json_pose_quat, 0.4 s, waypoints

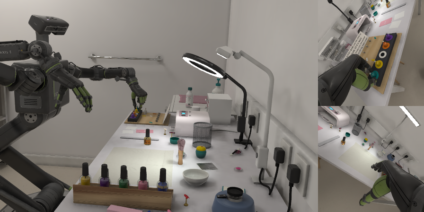R 342 -477 204, 0 0 -100, 100 0 0, 96, tips 15 -12 123, 21 106 124, 4 106 125, -13 107 122, -28 104 102. L 455 283 43, 0 1 -100, -77 64 0, 10, tips 15 -29 123, 15 -64 125, 7 -45 63, -10 -43 56, -22 -42 52. Base. Camera 741 -1560 455, -9 97 -21, 100 9 3
{"right": {"position": [0.342, -0.477, 0.204], "rotation": [0.001, -0.707, -0.707, -0.001], "gripper": 0.096, "thumb": [0.015, -0.012, 0.123], "index": [0.021, 0.106, 0.124], "middle": [0.004, 0.106, 0.125], "ring": [-0.013, 0.107, 0.122], "little": [-0.028, 0.104, 0.102]}, "left": {"position": [0.455, 0.283, 0.043], "rotation": [0.003, -0.426, 0.904, 0.004], "gripper": 0.010, "thumb": [0.015, -0.029, 0.123], "index": [0.015, -0.064, 0.125], "middle": [0.007, -0.045, 0.063], "ring": [-0.010, -0.043, 0.056], "little": [-0.022, -0.042, 0.052]}, "base": [0.000, 0.000, 0.000]}

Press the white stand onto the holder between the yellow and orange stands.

{"left": {"position": [0.455, 0.283, 0.054], "gripper": 0.014, "thumb": [0.015, -0.027, 0.124], "index": [0.015, -0.068, 0.126], "middle": [0.006, -0.044, 0.071], "ring": [-0.010, -0.041, 0.064], "little": [-0.021, -0.040, 0.056]}}
